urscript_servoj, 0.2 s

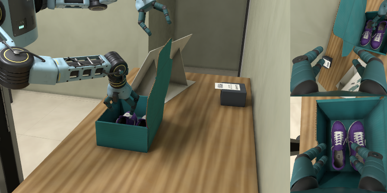R joints 57 41 -71 86 86 -66 47, 513 -109 118, 3 45 -89, 99 -15 -4, 59, tips 19 -37 130, 19 37 131, -19 38 131, -19 -38 131. L joints 82 34 -64 89 72 -73 54, 627 79 389, 52 -38 -77, -85 -15 -51, 72, tips 19 43 131, 19 -45 131, -19 -45 131, -19 45 131. Torso joints 762. Base. Camera 709 -1193 636, -9 91 -40, 99 11 1
servoj([0.9998, 0.7108, -1.2478, 1.5095, 1.4943, -1.1476, 0.8173]) # right
rq_move(121) # right
set_thumb([0.019, -0.037, 0.130]) # right
set_index([0.019, 0.037, 0.131]) # right
set_middle([-0.019, 0.038, 0.131]) # right
set_ring([-0.019, -0.038, 0.131]) # right
servoj([1.4335, 0.5920, -1.1089, 1.5515, 1.2482, -1.2746, 0.9393]) # left
rq_move(90) # left
set_thumb([0.019, 0.043, 0.131]) # left
set_index([0.019, -0.045, 0.131]) # left
set_middle([-0.019, -0.045, 0.131]) # left
set_ring([-0.019, 0.045, 0.131]) # left
set_torso([0.762])
set_base([0.000, 0.000, 0.0000])

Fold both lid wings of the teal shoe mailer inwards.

servoj([1.0784, 0.7934, -1.2193, 1.5939, 1.5175, -1.2220, 0.8538]) # right
rq_move(176) # right
set_thumb([0.019, -0.025, 0.131]) # right
set_index([0.019, 0.026, 0.131]) # right
set_middle([-0.019, 0.026, 0.131]) # right
set_ring([-0.019, -0.026, 0.131]) # right
servoj([1.4621, 0.3483, -1.1255, 1.0166, 1.3919, -1.3251, 0.5711]) # left
rq_move(138) # left
set_thumb([0.019, 0.031, 0.131]) # left
set_index([0.019, -0.034, 0.131]) # left
set_middle([-0.019, -0.034, 0.131]) # left
set_ring([-0.019, 0.034, 0.131]) # left
